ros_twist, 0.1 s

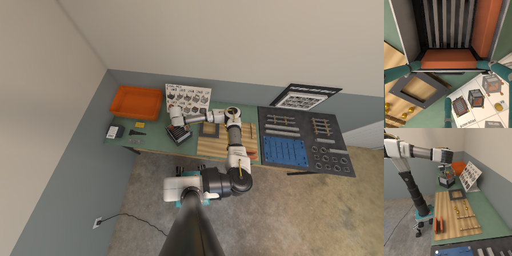R 521 2 940, 17 -25 -95, 99 7 16, 107, tips 0 -65 200, 58 35 200, -41 24 200. Base. Camera 37 -8 1975, 39 -2 -92, -7 -100 0

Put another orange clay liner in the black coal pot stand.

twist: {linear: {x: 0.002, y: -0.004, z: -0.020}, angular: {x: 0.08, y: 0.06, z: 0.00}}
gripper: {position: 0.092}
thumb: {thumb_x: 0.000, thumb_y: 0.000, thumb_z: 0.000}
index: {index_x: 0.000, index_y: 0.000, index_z: 0.000}
middle: {middle_x: 0.000, middle_y: 0.000, middle_z: 0.000}
cmd_vel: {linear: {x: 0.000, y: 0.000}, angular: {z: 0.00}}
